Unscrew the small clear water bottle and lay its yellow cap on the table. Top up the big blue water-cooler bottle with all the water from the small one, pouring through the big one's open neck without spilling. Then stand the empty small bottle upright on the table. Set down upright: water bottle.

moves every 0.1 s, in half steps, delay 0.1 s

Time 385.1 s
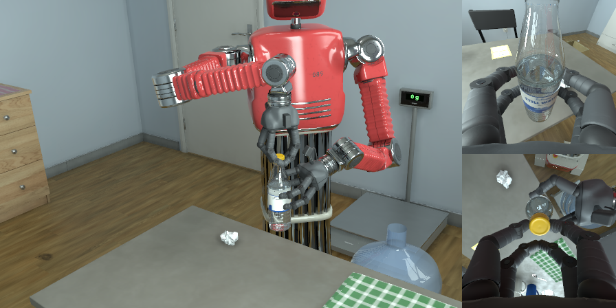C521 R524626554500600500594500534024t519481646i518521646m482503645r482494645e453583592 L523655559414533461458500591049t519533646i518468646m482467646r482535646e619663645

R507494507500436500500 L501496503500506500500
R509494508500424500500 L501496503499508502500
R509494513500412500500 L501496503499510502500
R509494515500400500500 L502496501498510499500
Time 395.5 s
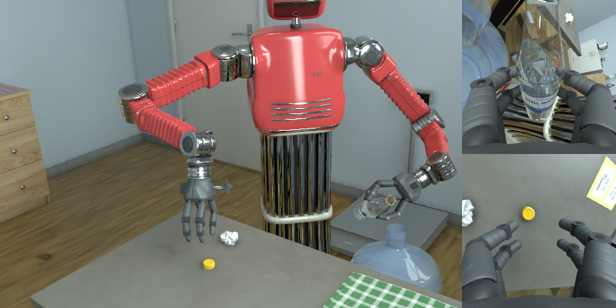C521 R469668538497594467471468410059t518462647i518538647m482538647r482462647e419600621 L599687595412546487453423543047t518532645i518469646m482468646r482534646e668651683

R501490503496500500500 L500508504525500506500
L498502506525500506500
L498500506525500506500
L498498503523500505500
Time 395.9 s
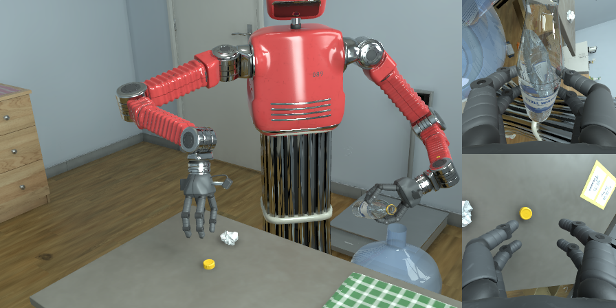C521 R469667538497594465471466411059t518462647i518538647m482538647r482462647e419600621 L599689596410544494457415530047t518532645i518469646m482468646r482534646e668652680

L501494503518500505500
L501492503514500504500t500467488i500546478m500546479r500454480
L500492504514500504500
L498492503512500503500
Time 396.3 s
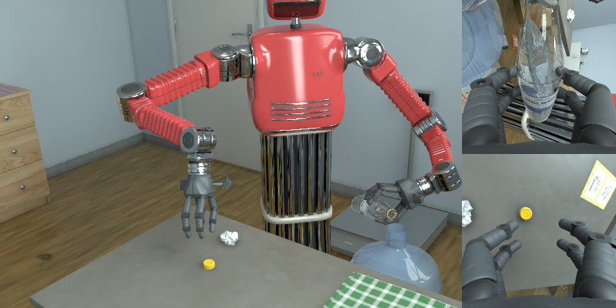C521 R469667538497594465471466411059t518462647i518538647m482538647r482462647e419600621 L599689597409541500460410518046t518532645i518469646m482468646r482533646e667651677

L499492502508500503500
L500492500508500503500
L502492501506500502500
L501492503506500502500
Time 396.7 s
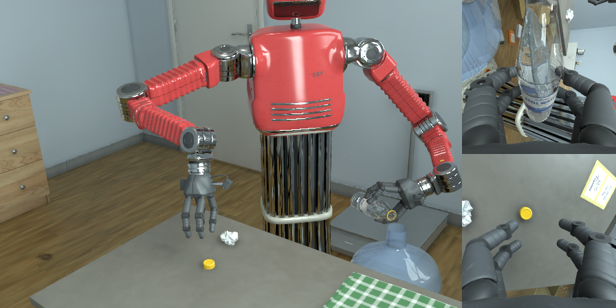C521 R469667538497594465471466411059t518462647i518538647m482538647r482462647e419600621 L599688597408539502461409512046t518531645i518469646m482468646r482533646e667651676

L501492503506500502500
hold
L500494500504500500500
L499494502
